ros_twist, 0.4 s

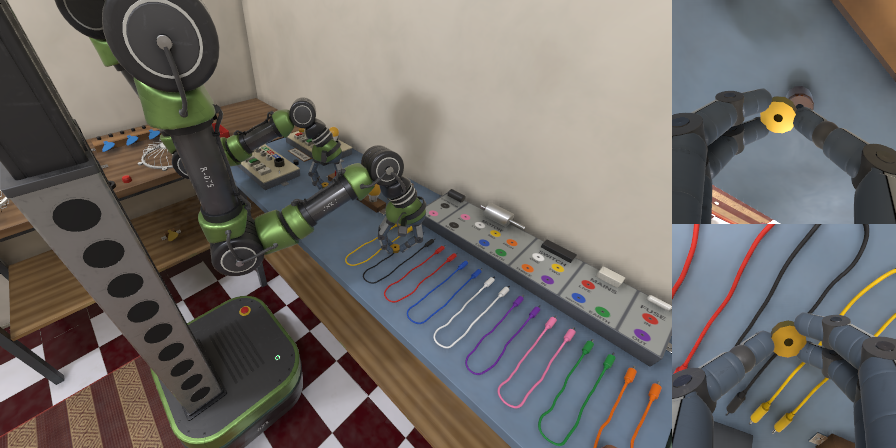R 444 -379 860, -4 3 -100, -65 76 5, 14, tips 0 -15 144, 12 16 146, -12 16 146. L 481 -43 863, -3 3 -100, 61 -79 -4, 15, tips 0 14 144, 12 -17 146, -12 -17 146. Base. Camera -30 -709 1413, 48 58 -65, 77 -64 0

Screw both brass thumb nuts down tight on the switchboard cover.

right_twist: {linear: {x: -0.011, y: 0.257, z: 0.022}, angular: {x: 0.02, y: -0.02, z: 0.86}}
right_gripper: {position: 0.000}
right_thumb: {thumb_x: 0.000, thumb_y: 0.000, thumb_z: 0.000}
right_index: {index_x: 0.000, index_y: 0.000, index_z: 0.000}
right_middle: {middle_x: 0.000, middle_y: 0.000, middle_z: 0.000}
left_twist: {linear: {x: -0.043, y: 0.260, z: 0.026}, angular: {x: 0.00, y: 0.01, z: 0.58}}
left_gripper: {position: 0.000}
left_thumb: {thumb_x: 0.000, thumb_y: 0.003, thumb_z: 0.002}
left_index: {index_x: 0.000, index_y: 0.000, index_z: 0.000}
left_middle: {middle_x: 0.000, middle_y: 0.001, middle_z: -0.002}
cmd_vel: {linear: {x: 0.000, y: 0.000}, angular: {z: 0.000}}
